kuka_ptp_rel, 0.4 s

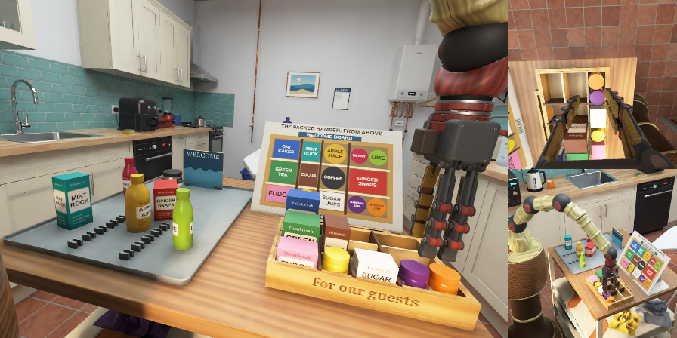R joints 54 41 23 72 1 44 -146, 445 -556 120, 2 1 -100, -100 -3 -2, 53. Torso joints 362. Base. Camera 39 -360 288, 95 22 -22, 24 -97 7

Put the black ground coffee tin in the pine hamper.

PTP_REL {A1 -6.93, A2 -7.71, A3 2.24, A4 7.47, A5 -0.31, A6 -2.17, A7 6.53}
GRIP(76.5)
